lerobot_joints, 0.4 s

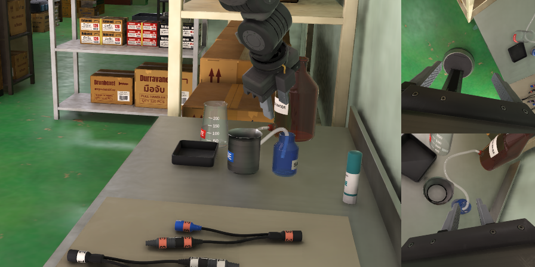R joints 93 75 -116 85 -32 15 10, 559 -550 145, 51 31 -80, 85 0 53, 36. L joints 130 -10 -113 91 -57 39 -165, 453 -65 352, 0 0 -100, 0 -100 0, 110. Torso joints 806. Camera -239 -1341 429, 58 76 -30, 80 -60 3
{"right_j1.pos": 93.5, "right_j2.pos": 75.4, "right_j3.pos": -116.3, "right_j4.pos": 84.8, "right_j5.pos": -32.4, "right_j6.pos": 15.1, "right_j7.pos": 10.1, "right_grip.pos": 33, "left_j1.pos": 130.2, "left_j2.pos": -10.5, "left_j3.pos": -113.0, "left_j4.pos": 91.4, "left_j5.pos": -57.4, "left_j6.pos": 38.8, "left_j7.pos": -164.9, "left_grip.pos": 100, "t1.pos": 806.2}

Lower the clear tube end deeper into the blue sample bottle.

{"right_j1.pos": 104.1, "right_j2.pos": 83.5, "right_j3.pos": -111.2, "right_j4.pos": 89.6, "right_j5.pos": -49.0, "right_j6.pos": 16.3, "right_j7.pos": 6.1, "right_grip.pos": 33, "left_j1.pos": 130.2, "left_j2.pos": -10.5, "left_j3.pos": -113.1, "left_j4.pos": 91.2, "left_j5.pos": -57.4, "left_j6.pos": 38.8, "left_j7.pos": -165.1, "left_grip.pos": 100, "t1.pos": 806.2}
